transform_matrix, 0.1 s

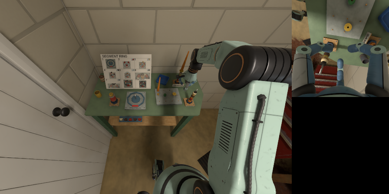R 579 18 156, 0 0 -100, 99 -14 0, 41, tips 0 -29 133, 25 14 132, -25 14 132. Base. Camera 43 223 713, 57 10 -82, 18 -98 0
matrix: 0.140 0.990 0.001 0.579 0.990 -0.140 -0.001 0.018 -0.001 0.001 -1.000 0.156; gripper: 0.041; thumb: 0.000 -0.029 0.133; index: 0.025 0.014 0.132; middle: -0.025 0.014 0.132
base: 0.000 0.000 0.000

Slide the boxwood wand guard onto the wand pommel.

matrix: 0.041 0.999 0.003 0.588 0.999 -0.041 0.009 0.042 0.009 0.003 -1.000 0.115; gripper: 0.042; thumb: 0.000 -0.029 0.132; index: 0.026 0.015 0.132
